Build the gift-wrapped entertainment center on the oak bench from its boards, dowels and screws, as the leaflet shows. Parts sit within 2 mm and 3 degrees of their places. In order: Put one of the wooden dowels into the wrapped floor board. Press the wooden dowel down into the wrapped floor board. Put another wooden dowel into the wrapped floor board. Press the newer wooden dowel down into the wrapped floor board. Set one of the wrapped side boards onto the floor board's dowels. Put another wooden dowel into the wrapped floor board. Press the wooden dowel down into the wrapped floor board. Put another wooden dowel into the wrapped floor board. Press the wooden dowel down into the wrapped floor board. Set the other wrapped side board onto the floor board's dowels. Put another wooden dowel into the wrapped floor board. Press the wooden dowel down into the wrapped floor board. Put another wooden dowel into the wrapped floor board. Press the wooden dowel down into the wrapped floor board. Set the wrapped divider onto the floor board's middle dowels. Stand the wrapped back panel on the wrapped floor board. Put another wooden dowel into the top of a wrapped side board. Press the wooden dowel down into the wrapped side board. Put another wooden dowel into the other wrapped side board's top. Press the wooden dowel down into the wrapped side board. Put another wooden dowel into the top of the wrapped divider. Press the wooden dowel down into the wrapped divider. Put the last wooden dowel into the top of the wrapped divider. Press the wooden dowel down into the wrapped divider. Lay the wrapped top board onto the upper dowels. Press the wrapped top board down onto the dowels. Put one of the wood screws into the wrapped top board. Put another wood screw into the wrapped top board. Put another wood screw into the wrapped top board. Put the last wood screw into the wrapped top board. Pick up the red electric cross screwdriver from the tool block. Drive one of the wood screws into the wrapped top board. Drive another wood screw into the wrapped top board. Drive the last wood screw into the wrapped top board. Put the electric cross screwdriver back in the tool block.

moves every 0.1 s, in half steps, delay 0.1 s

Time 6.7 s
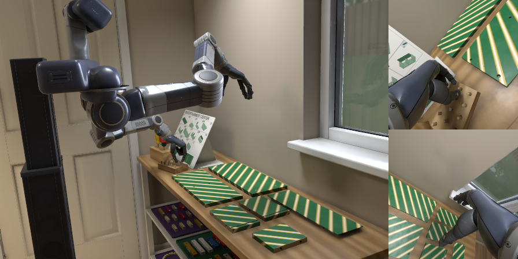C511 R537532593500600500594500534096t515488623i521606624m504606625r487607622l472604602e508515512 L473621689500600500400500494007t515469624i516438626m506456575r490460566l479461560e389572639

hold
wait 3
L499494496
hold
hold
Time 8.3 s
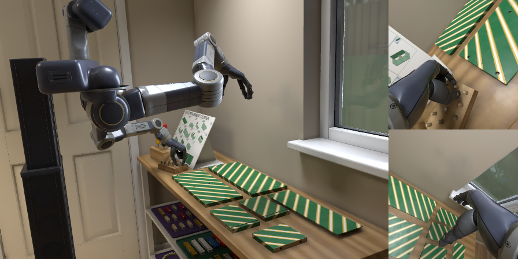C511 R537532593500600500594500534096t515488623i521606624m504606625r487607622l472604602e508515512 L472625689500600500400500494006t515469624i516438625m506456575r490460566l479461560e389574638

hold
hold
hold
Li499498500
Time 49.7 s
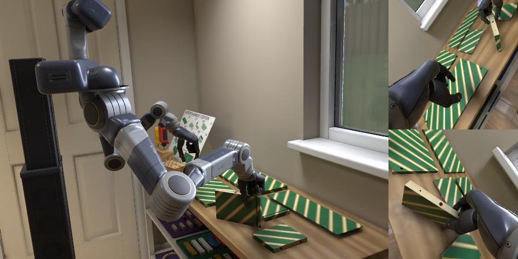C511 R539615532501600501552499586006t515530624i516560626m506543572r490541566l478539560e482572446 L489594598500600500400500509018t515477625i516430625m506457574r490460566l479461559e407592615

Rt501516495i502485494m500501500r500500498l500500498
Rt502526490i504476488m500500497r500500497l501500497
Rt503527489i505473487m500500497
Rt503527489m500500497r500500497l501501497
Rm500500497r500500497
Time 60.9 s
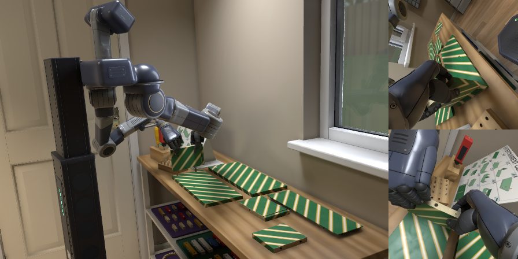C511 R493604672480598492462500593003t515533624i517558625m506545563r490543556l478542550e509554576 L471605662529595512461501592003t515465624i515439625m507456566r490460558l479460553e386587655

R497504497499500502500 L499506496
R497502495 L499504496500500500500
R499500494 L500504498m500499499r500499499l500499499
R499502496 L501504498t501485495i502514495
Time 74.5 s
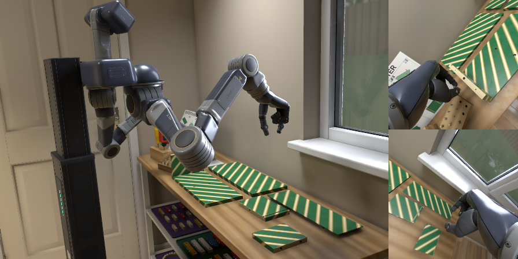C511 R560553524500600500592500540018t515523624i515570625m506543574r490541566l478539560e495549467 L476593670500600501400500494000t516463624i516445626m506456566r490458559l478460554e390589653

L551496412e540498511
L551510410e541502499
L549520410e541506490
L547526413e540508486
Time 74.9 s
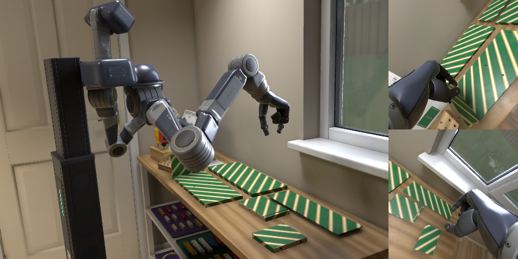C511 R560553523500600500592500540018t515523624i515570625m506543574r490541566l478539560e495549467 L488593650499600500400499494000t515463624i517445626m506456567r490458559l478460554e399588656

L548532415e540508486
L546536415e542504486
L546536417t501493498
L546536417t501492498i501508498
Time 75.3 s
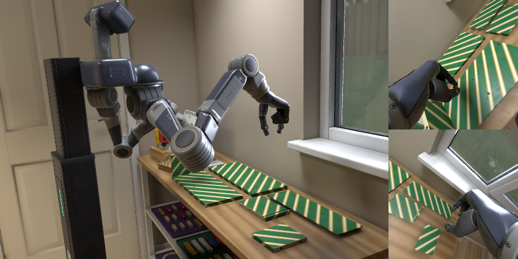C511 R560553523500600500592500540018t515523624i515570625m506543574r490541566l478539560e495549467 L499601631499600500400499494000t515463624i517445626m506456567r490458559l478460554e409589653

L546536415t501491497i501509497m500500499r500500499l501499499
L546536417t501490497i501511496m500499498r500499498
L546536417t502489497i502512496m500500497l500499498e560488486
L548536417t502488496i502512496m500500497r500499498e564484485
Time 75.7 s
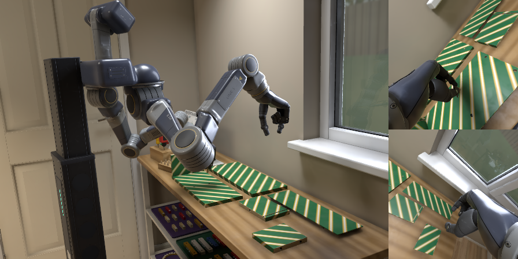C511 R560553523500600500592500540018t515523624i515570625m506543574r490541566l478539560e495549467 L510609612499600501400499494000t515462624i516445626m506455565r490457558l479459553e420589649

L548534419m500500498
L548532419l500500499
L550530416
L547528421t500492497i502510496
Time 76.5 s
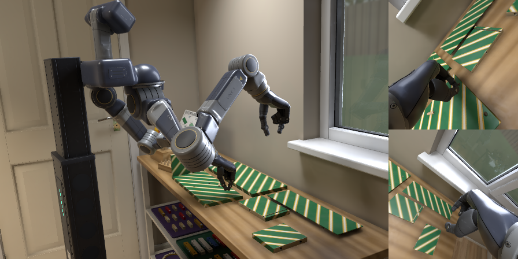C511 R560553523500600500592500540018t515523624i515570625m506543574r490541566l478539560e495549467 L526623585499600501400500494000t516459623i517449625m507455563r490457556l478459551e443583637

L496498501500502500500t500495499i501506498m500499498r500499499l500499499
Lt500499499i500502499m500500501r499500500l501500501
L498498500m500501503r500501502l501501502
Ri499500500 Lm500501504r500502503l501501503
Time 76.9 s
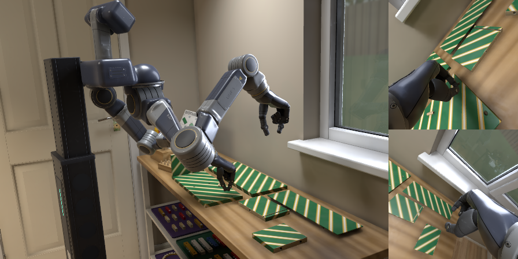C511 R560553523500600500592500540018t515523624i515570625m506543574r490541566l478539560e495549467 L526623585499600501400499495000t516460624i517448625m507455563r490457556l478458551e443583637

Rt500496501i499505502 Lm500500503r500501503
Rt500485502i499517502 Lm500500502r500501502l500501502
Rt500474501i500527500 Lm500500502
Rt500471498i501528497
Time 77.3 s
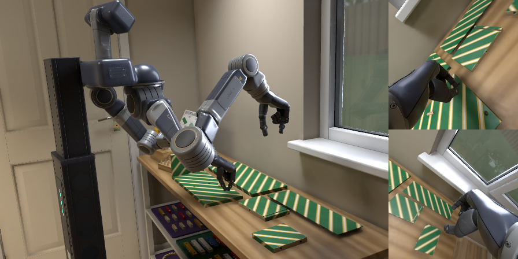C511 R560553523500600500592500540033t515514626i514582627m506543574r490541566l478539560e495549467 L526623585500600501400500495000t516460623i517449625m507456567r490459560l478460554e443583638

Rt500479497
hold
Lt500498500
hold
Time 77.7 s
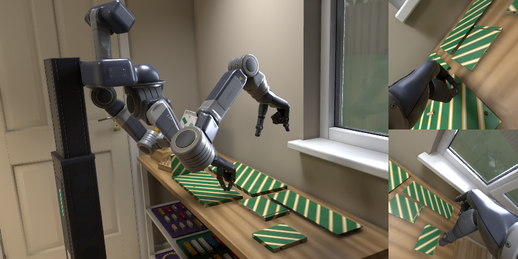C511 R560553523500600500592500540070t515489623i515605624m506543574r490541566l478539560e495549467 L526623585499600501400500495000t516461623i517449625m507456568r490459560l478460554e443583638

R495502505t500503501i499496501 L497498503r500500501
R490518525t500512501i499489501 L486490518t499500500i500499500m500500502r500500502l501500502e489502515
R482534547502502500500t501515500i500488501 L471482536501498498500t499505500i499493500m500501504r500500503e475508524
R477542557i500487495 L466480545t500508501i499490501m500500505r500499503l500500502
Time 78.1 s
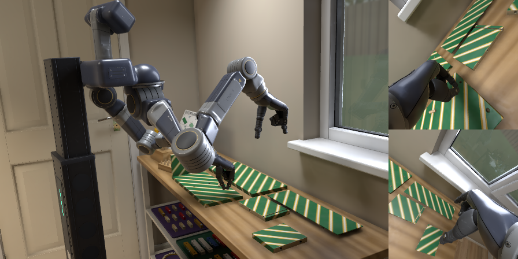C511 R559556527500600500592500540059t515496625i515597625m506543574r490541566l478539560e495550468 L524621588500600501400500494000t515461624i517447625m507456569r490459561l479460555e442583639

R475544559500504500500t500508494i500488488 L466478545502498500500t500507501m500500504r500500502l500500502
R477544557500504502500t500511487i501487483 L466478545504498499500i499495500r500500502
R477544557502504501500t500511484i501490487 L464478548504498499500l500500502
R476544555502504500500t501511488i502490494e509522520 L463478550502498500500
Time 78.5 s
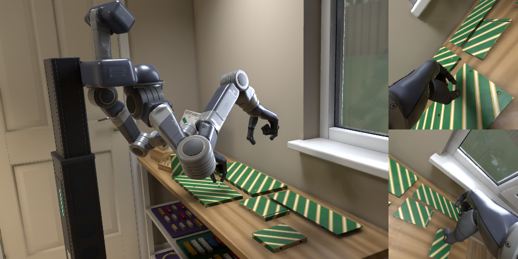C511 R554566540499600501593501537034t516512615i516579611m506543574r490541566l478539560e497557472 L517617598501600503400502493006t515468625i516439625m507456574r490459564l478460558e433587644

R474544555502504500500t501511494i501490499e509520520 L463478552502496500500r500501501
R474544555502506500500t501510498i501490500 L461478552502496500500
R474544555500506500500t501510499i500495500 L461478552502498500500r500501501l501501501e453508511
R472544556500506500500t500503500i500498499 L460478555502496500500e453508509
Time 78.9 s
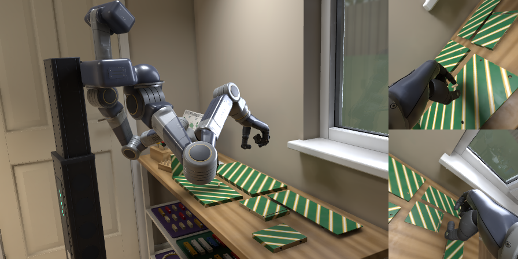C511 R549576552499600502594500533015t517524606i517567608m506543574r490541566l478539560e499562477 L509612609502600504401503490006t515469625i515438625m507456574r490459565l478460559e422590646

R472544556500506500500t500507497i502489495m500500498r500500498l501501498 L460478555e453510503
R472544554500508500500t500498500i500498500m500500501r500499500l501500500 L460478555502496500500e452510499
R472544554500508500500t501501500m500500501 L458478557502496500500e454508497
R472544554500508500500t501507498i501495499m500501500r500500499l500500499 L458480555500496500500e455508494
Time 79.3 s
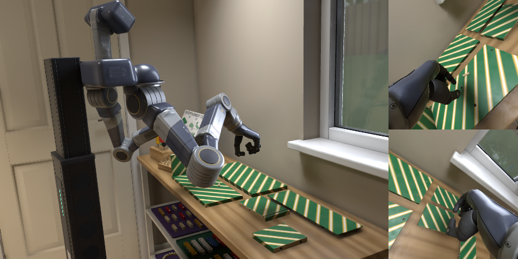C511 R544586564499600502596500528008t517529605i518561606m506543574r490540566l479539559e503567485 L501607622503600505401504487006t515469625i515438625m507456574r490460566l479461560e411592647

R472544554500508500500t500501501i499502501m500501500r500501500l500500501 L458480555500496500500
R472544554500510500500l500500501 L456480558500496502500
R470544554500510500500i499505502m500500501r500500501l500500501 L456480558500494502500
R470544554500510500500e510520551 L456482558500494500500
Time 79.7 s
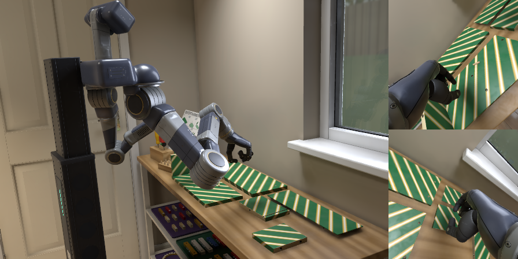C511 R538596576499600502598501521008t517530606i518564608m506544574r490541566l479539560e506573495 L492603634503600505401503484006t515469625i515438625m507456574r490460566l479461560e401594644

R470544554500510500500e511518553 L456482556498496500500
R472544554500510500500e507520556 L455482554498496500500
R472544554500512500500e504520559 L456484556500494502500
R471542552500512498500e502518561 L455486554500492502500
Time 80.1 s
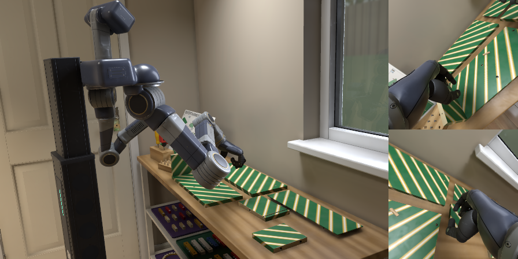C511 R532606589499600502599501514009t517529607i518564608m506544574r490540566l479539560e508577507 L482599647503600504402503480006t515469625i515438625m507456574r490460566l479461560e394595641

R472542554500512498500e498516562 L455486552498494500500
R472544554500514500500e497514564 L454486550498494500500
R472544554500514500500 L456488549499492502500
R472544554498514499500 L456490549497492503500
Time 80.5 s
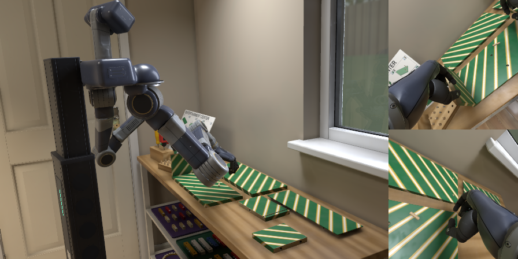C511 R526616601499600501600501503009t517529607i518564608m506544574r490540566l479539560e508581521 L473596658502600503403503475006t515469625i515438625m507456574r490460566l479461560e389595639

R472542554498514499500 L457490545497494503500e478492513
R472542556500516498500 L457492543497492503500e478492511
R475538551500514498500 L460494538497492503500e483494506
R485522530500508500500 L476496522e491498504
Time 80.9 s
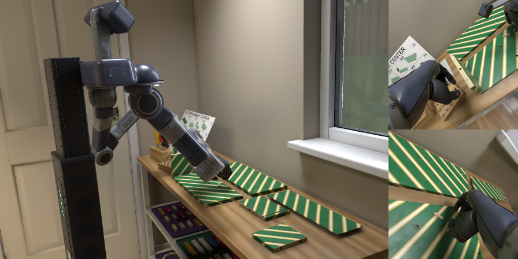C511 R520626613500600499600500492009t517529607i518564608m506544574r490540566l479539560e506583536 L463594669500600500405500470006t515469625i515438625m507456574r490460566l479461560e384593641

L491498504e497498503
L499498496e499500502
R501498496502500500500 Le500500502
R500500498
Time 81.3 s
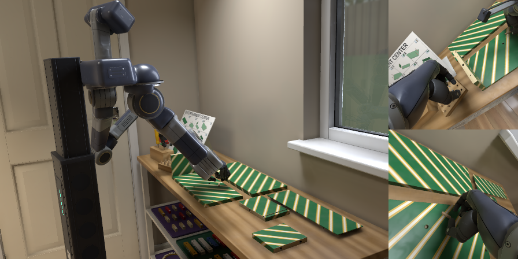C511 R519628616500600500599500489009t517529607i518564608m506544574r490540566l479539560e505582541 L461594671500600500405499469006t515469625i515438625m507456574r490460566l479461560e383593641

hold
hold
hold
hold
R501498496
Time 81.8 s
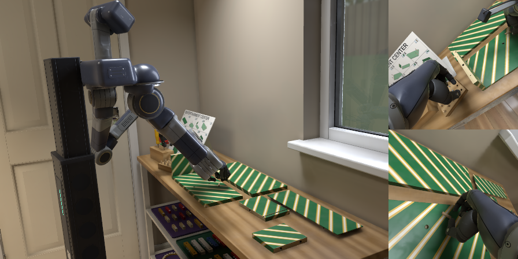C511 R519628616500600500599500489009t517529607i518564608m506544574r490540566l479539560e505582541 L461594671499600500405499469006t515469625i515438625m507456574r490460566l479461560e383593641

hold
L499500496
hold
L500498498
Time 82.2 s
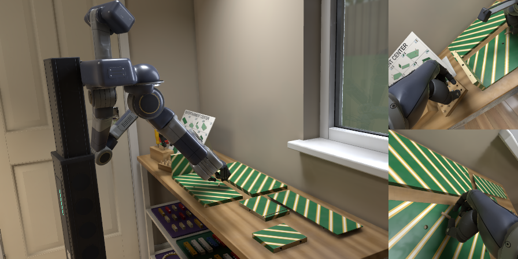C511 R519628616500600500599500489009t517529607i518564608m506544574r490540566l479539560e505582541 L461594670499600500405499469006t515469625i515438625m507456574r490460566l479461560e383593641

R500504498
R500514498
R500520498
R500520498
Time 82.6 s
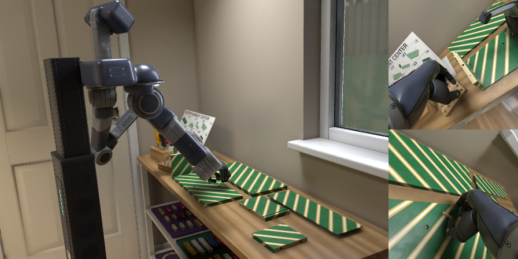C511 R519630616500600500599500489009t517529607i518564608m506544574r490540566l479539560e504583541 L461594670499600500405499469006t515469625i515438625m507456574r490460566l479461560e383593641

R498516499
R498512499
R500510498
R500506498
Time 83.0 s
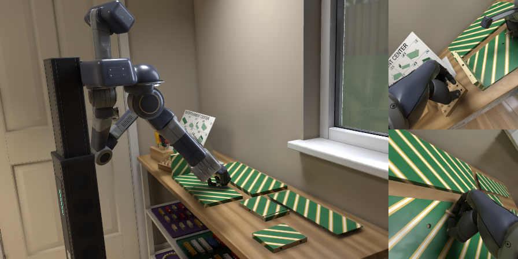C511 R519634616500600500599500489009t517529607i518564608m506544574r490540566l479539560e503584541 L461594670499600500405499469006t515469625i515438625m507456574r490460566l479461560e383593641

hold
hold
Rt500505499i500495500
hold
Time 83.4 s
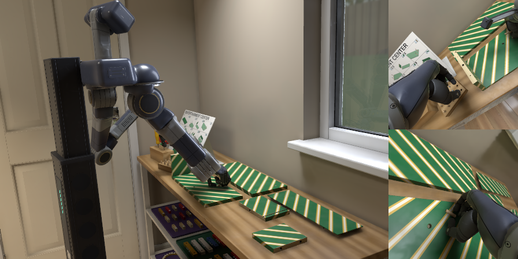C511 R519634616500600500599500489009t517529607i518564608m506544574r490540566l479539560e503584540 L461594670499600500405499469006t515469625i515438625m507456574r490460566l479461560e383593641

hold
Rt500502500i500495500
hold
Rt500502501i500496501
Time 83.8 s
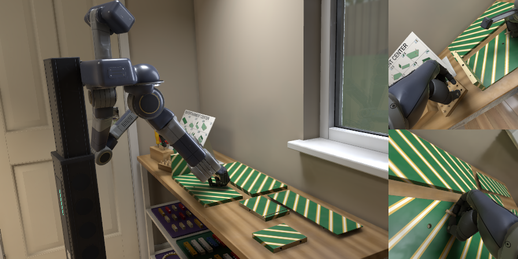C511 R519634616500600500599500489001t517535606i518558607m506544574r490540566l479539560e503584540 L461594670499600500405499469006t515469625i515438625m507456574r490460566l479461560e383593641

Rt500502500i500496500
Rt500503500i500496500
Rt500499500i500499500
Rt501501498i501498498m500500499r500500499l500500499
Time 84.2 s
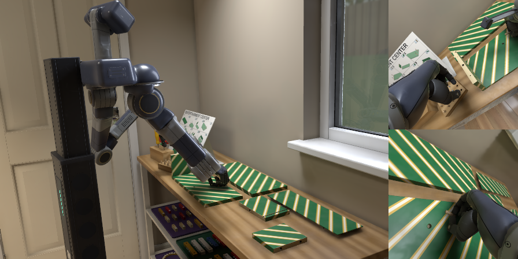C511 R519634616500600500599500489000t517536607i519555608m506544574r490540566l479539560e503584540 L461594670499600500405499469006t515469625i515438625m507456574r490460566l479461560e383593641

Rt501502498i501497498m500500497r500500497l501500497
Rt501504498
Ri500497499m500500497r500500497l501500497
Rm500500497r500500497l500500498
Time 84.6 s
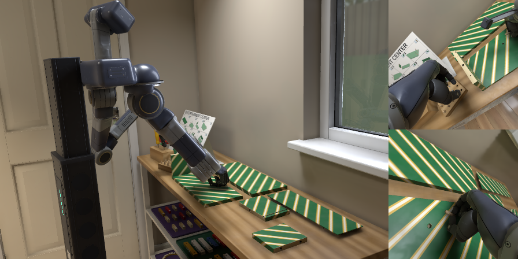C511 R519634616500600500599500489000t518536606i519554607m506544572r490540563l479539557e503584540 L461594670499600500405499469006t515469625i515438625m507456574r490460566l479461560e383593641

Rt500503499m500500497r500500497l500500498
Rm500500497r500500497l500500498
hold
R500496498m500500497r500501498l500501498
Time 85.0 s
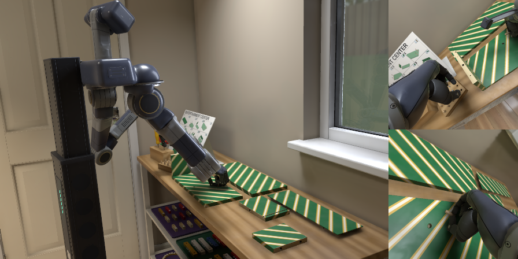C511 R519634616500600500599500489000t518536606i519554607m507544568r490540560l479539554e503584541 L461594670499600500405499469006t515469625i515438625m507456574r490460566l479461560e383593641

R500488498
R500482498
R500482498i501496499m500501499r499501499l500501499
R500480498e511490504
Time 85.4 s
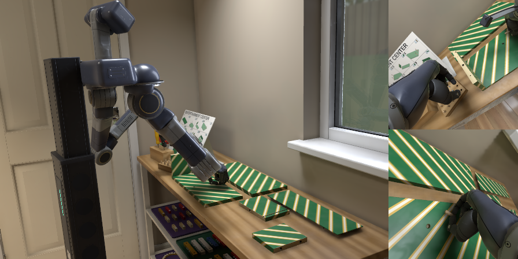C511 R519632616500600500599500489000t518536606i519554608m507544565r490541558l479540553e503584541 L461594670499600500405499469006t515469625i515438625m507456574r490460566l479461560e383593641

R500478498
R500476498
R500470498
R501470494507496504500 L511500485
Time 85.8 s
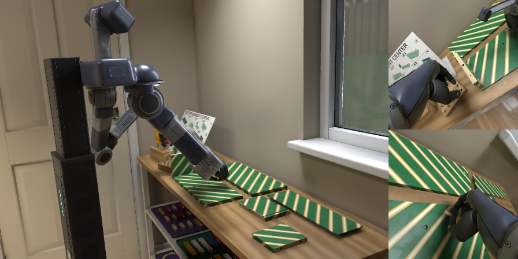C511 R519627616500600500599500489000t518536606i519554608m507545565r490542558l478541552e505582541 L461594670499600500405499469006t515469625i515438625m507456574r490460566l479461560e383593641

R505480486519490510500 L531500466
R505488478526484514500 L544500451500502500500
R505490476528482516500e480520416 L547500446
R505490478530484515500e472518418 L545500448
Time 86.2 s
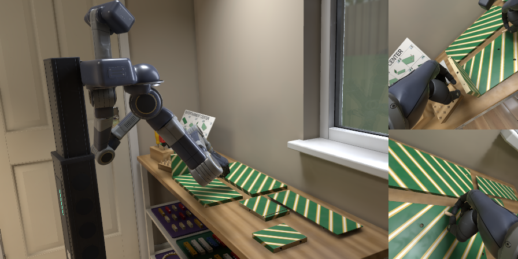C511 R520623613492599514600509499000t518536606i519554608m507545565r490542558l478541552e504584531 L469594663499600499405499469006t515469625i515438625m507456574r490460566l479461560e386593642

R506490480530484515500e465516420 L544500451500502500500
R506490480530484515500e460514425 L544498451
R506492480530484513500 L543498449498502499500
R508492480530484513500 L545496448
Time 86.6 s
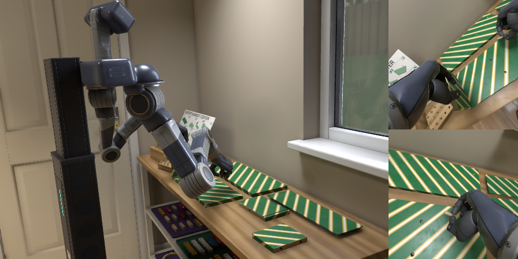C511 R521620610478591534597519514000t518536606i519554608m507545565r490542558l478541552e496588514 L479594652499600499404499470006t515469625i515438625m507456574r490460566l479461560e393592648

R508490480530482515500 L545496448
R508490480530482515500t500504499i500496497r500501499 L543496449500502500500e550484529
R508492480528484514500 L543496447e554482526
R508492480528484514500 L545496446e558482519
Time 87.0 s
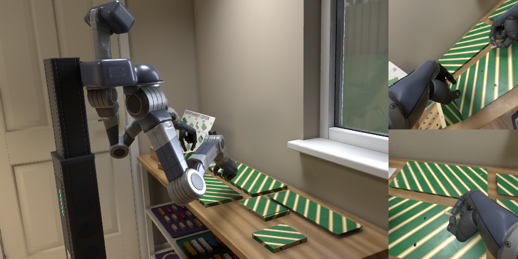C511 R522618606463578550592524532000t517536606i519554608m507545565r490542557l478541552e488588501 L489594641499600499404498472006t515469625i515438625m507456574r490460566l479461560e404589654

R508492480530484515500 L545496446500502498500e560482512
R508490480530484515500 L545494446
R508490482530484515500 L545494446
R508490484530484515500 L544496444500502500500
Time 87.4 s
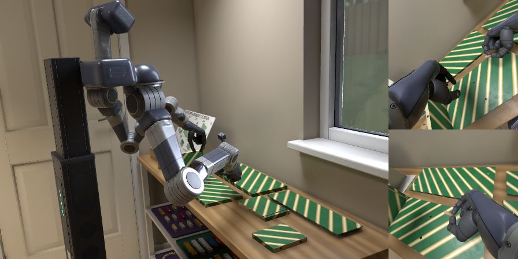C511 R523616603448561560584524548000t517536606i519554608m507545565r490542557l478541552e487584492 L499593629499600499404499473006t515469625i515438625m507456574r490460566l479461560e417585657

R508488484530482513500 L544498444
R506488484532482513500 L544498444500502498500
R505488486532482513500 L544498444e559476488
R505488488530482513500 L544498444501502498500
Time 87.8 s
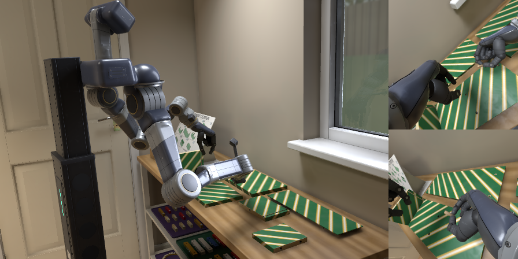C511 R525613599435540564575520563000t517536606i519554608m507545565r490542557l478541552e485585492 L510593616499600499403499474006t515469625i515438625m507456574r490460566l479461560e431581655

R507488486530484513500 L546498442
R507488486530484515500 L546500442
R507486488530482513500 L545502440500502500500
R507486488532482513500 L547504439
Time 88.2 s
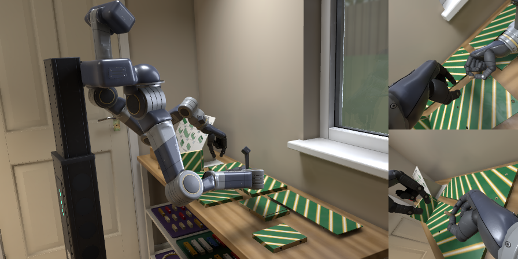C511 R527610596424518562564511576000t517536606i519554608m507545565r490542557l478541552e486588498 L520593603499600500403499475006t515469625i515438625m507456574r490460566l479461560e445576649

R507486488530484513500 L547504439501502498500e549472464
R506488492523488509500 L536502454
R501492498511494504500 L516500480500502498500
R496496501502498501500
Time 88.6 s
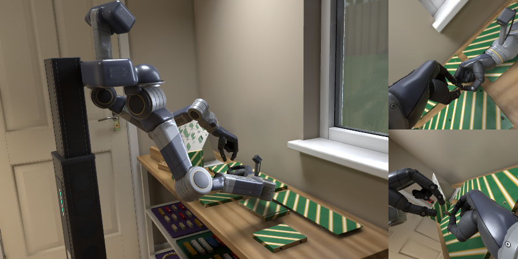C511 R529606594417500555555500583000t517536606i519554608m507545565r490542557l478541552e493587505 L530594592499600501403499476006t515469625i515438625m507456574r490460566l479461560e455570641

hold
hold
hold
hold
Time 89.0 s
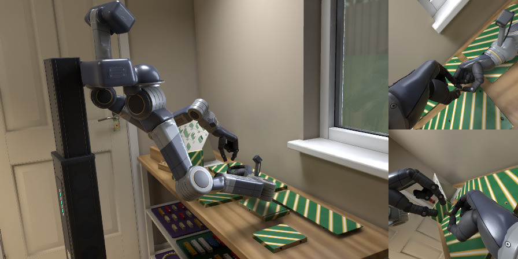C511 R528606594416500555555500584000t517536606i519554608m507545565r490542557l478541552e494587505 L530594592500600500403500477006t515469625i515438625m507456574r490460566l479461560e455570641

R496500501 L496500501
R494500501 L495500503
R494500501
hold
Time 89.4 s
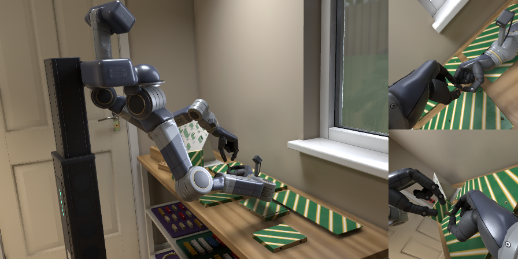C511 R528606594416500555555500584000t517536606i519554608m507545565r490542557l478541552e493587505 L530594592500600500403500477006t515469625i515438625m507456574r490460566l479461560e455570641

hold
L494504501498500490500
L488510503496500482500
L484512504493500481500
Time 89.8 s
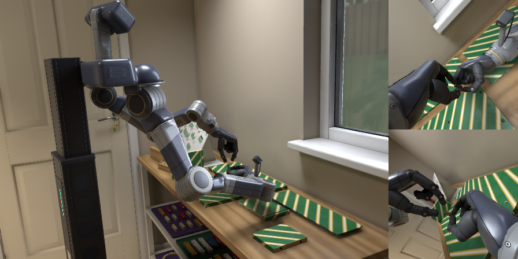C511 R528607594416500555555500584000t517536606i519554608m507545565r490542557l478541552e493587505 L529595593504600499403504477006t515469625i515438625m507456574r490460566l479461560e453572642

L486512503493500481500
L494516501497500486500
L500518500
L502518500
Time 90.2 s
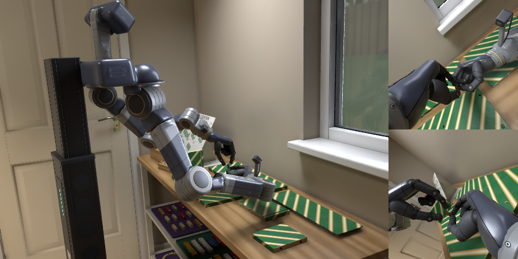C511 R528607594416500555555500584000t517536606i519554608m507545565r490542557l478541552e493587505 L528598593515599496404514476006t515469625i515438625m507456574r490460566l479461560e445578644

L500514500
L498506500
hold
hold
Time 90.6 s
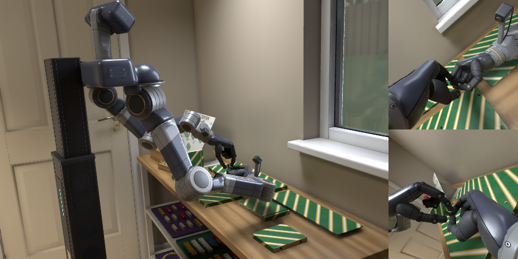C511 R528607594416500555555500584000t517536606i519554608m507545565r490542557l478541552e493587505 L529601593515599496404514476006t515469625i515438625m507456574r490460566l479461560e444579644

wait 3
Rt500503499i501495496
hold
hold
Lt500494500i500504501
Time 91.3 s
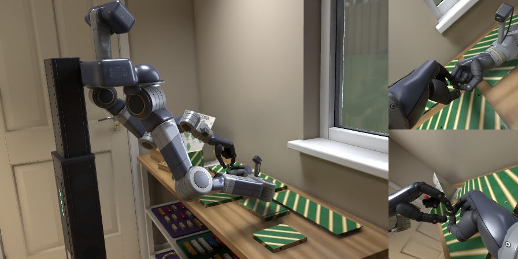C511 R528607594416500555555500584000t517536607i519554608m507545565r490542557l478541552e493587505 L529601593515599496404514476006t515469625i515438625m507456574r490460566l479461560e444579644

hold
Lt500494500i501505500
Lt500494499i501508499
Lt500498500
